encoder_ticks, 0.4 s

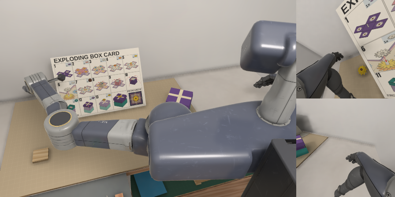R joints 63 58 -49 81 79 -84 1, 535 -313 142, -9 49 -87, 99 17 0, 96, tips 15 -13 123, 21 106 124, 4 107 125, -13 107 121, -28 104 102. L joints 74 87 -90 37 90 -41 -4, 525 742 122, 12 12 -99, -82 -55 -17, 96, tips 15 26 115, 21 -119 115, 4 -120 117, -13 -121 113, -28 -116 94. Torso joints 536. Camera -315 293 816, 77 -4 -64, -4 -100 2
2762,2707,1487,2964,2951,1093,2064,96,15,-13,123,21,106,124,4,107,125,-13,107,121,-28,104,102,2890,3038,1025,2470,3068,1582,2000,96,15,26,115,21,-119,115,4,-120,117,-13,-121,113,-28,-116,94,536

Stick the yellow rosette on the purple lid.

2763,2707,1487,2965,2952,1092,2065,96,15,-13,123,21,106,124,4,106,125,-13,107,121,-28,104,102,2829,3032,1054,2368,3087,1580,1938,96,15,27,115,21,-119,115,4,-120,117,-13,-121,113,-28,-117,92,536
